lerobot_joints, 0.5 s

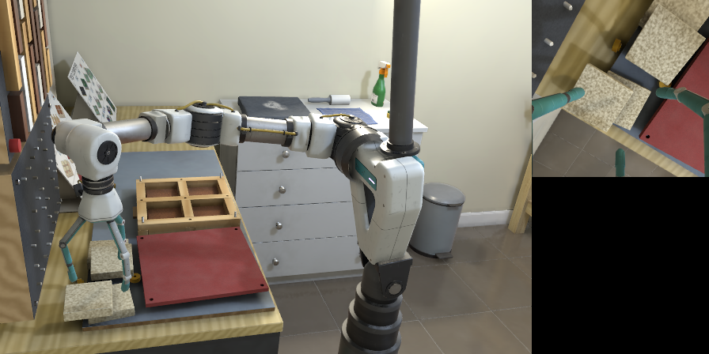R joints 103 10 -84 52 -90 99 38, 685 23 102, -1 0 -100, -100 -7 1, 119, tips 0 -66 199, 57 33 200, -57 33 200. Torso joints 240. Base. Camera 614 977 784, -24 -87 -43, -97 24 7
{"j1.pos": 103.2, "j2.pos": 9.8, "j3.pos": -83.8, "j4.pos": 51.8, "j5.pos": -90.3, "j6.pos": 99.1, "j7.pos": 38.1, "grip.pos": 68, "thumb_x.pos": 0.0, "thumb_y.pos": -66.3, "thumb_z.pos": 199.4, "index_x.pos": 57.3, "index_y.pos": 33.1, "index_z.pos": 199.8, "middle_x.pos": -57.2, "middle_y.pos": 32.7, "middle_z.pos": 199.6, "t1.pos": 239.5, "forward.pos": 0.0, "left.pos": 0.0, "turn_left.pos": 0.0}

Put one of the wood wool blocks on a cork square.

{"j1.pos": 103.5, "j2.pos": 5.3, "j3.pos": -84.3, "j4.pos": 41.9, "j5.pos": -91.3, "j6.pos": 98.1, "j7.pos": 36.6, "grip.pos": 69, "thumb_x.pos": 0.0, "thumb_y.pos": -65.9, "thumb_z.pos": 199.3, "index_x.pos": 57.6, "index_y.pos": 33.2, "index_z.pos": 199.8, "middle_x.pos": -57.5, "middle_y.pos": 32.9, "middle_z.pos": 199.6, "t1.pos": 239.5, "forward.pos": 0.0, "left.pos": 0.2, "turn_left.pos": 0.0}
